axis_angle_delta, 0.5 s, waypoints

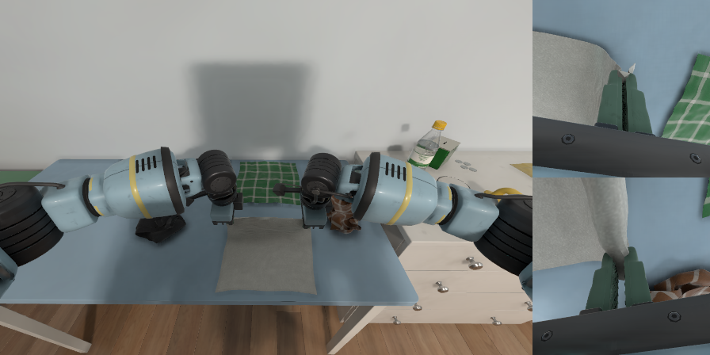R 550 -113 872, 20 0 -98, 98 -1 20, 8. L 560 105 872, 19 0 -98, 98 -2 19, 2. Base. Head 0 40. Camera 192 0 1336, 77 0 -64, 0 -100 0

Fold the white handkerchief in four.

right position: -4.5 0.2 1.4; rotation: 0.01 -1.00 0.00 8.4; gripper: 0.5
left position: -4.6 0.2 1.4; rotation: 0.00 -1.00 0.00 8.7; gripper: 0.1
base: 0.0 0.0 0.0
